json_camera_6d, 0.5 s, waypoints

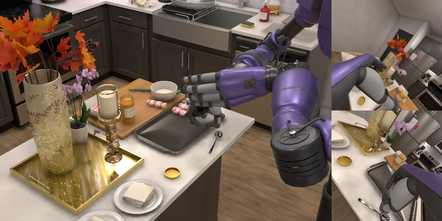R 181 75 1913, 2 84 54, -94 -16 30, 11, tips 29 56 196, 30 109 198, 11 77 126, -17 71 114, -37 69 104. L 166 -129 1540, -49 -10 87, 86 -26 45, 168, tips 26 18 216, 37 -182 218, 7 -183 219, -22 -184 213, -49 -181 180. Camera 1149, -1 -86 -52
{"right": {"position": [0.181, 0.075, 1.913], "rotation": [-0.338, 0.520, -0.785, -0.941, -0.165, 0.296], "gripper": 0.011, "thumb": [0.029, 0.056, 0.196], "index": [0.030, 0.109, 0.198], "middle": [0.011, 0.077, 0.126], "ring": [-0.017, 0.071, 0.114], "little": [-0.037, 0.069, 0.104]}, "left": {"position": [0.166, -0.129, 1.540], "rotation": [-0.180, -0.960, -0.215, 0.855, -0.261, 0.448], "gripper": 0.168, "thumb": [0.026, 0.018, 0.216], "index": [0.037, -0.182, 0.218], "middle": [0.007, -0.183, 0.219], "ring": [-0.022, -0.184, 0.213], "little": [-0.049, -0.181, 0.180]}}

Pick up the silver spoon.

{"right": {"position": [0.234, 0.141, 1.931], "rotation": [-0.375, 0.609, -0.699, -0.924, -0.184, 0.335], "gripper": 0.010, "thumb": [0.029, 0.056, 0.195], "index": [0.030, 0.108, 0.198], "middle": [0.011, 0.076, 0.130], "ring": [-0.018, 0.071, 0.115], "little": [-0.037, 0.069, 0.104]}, "left": {"position": [0.166, -0.128, 1.539], "rotation": [-0.179, -0.960, -0.215, 0.856, -0.260, 0.448], "gripper": 0.168, "thumb": [0.026, 0.018, 0.216], "index": [0.037, -0.182, 0.218], "middle": [0.007, -0.183, 0.219], "ring": [-0.022, -0.184, 0.213], "little": [-0.049, -0.181, 0.180]}}
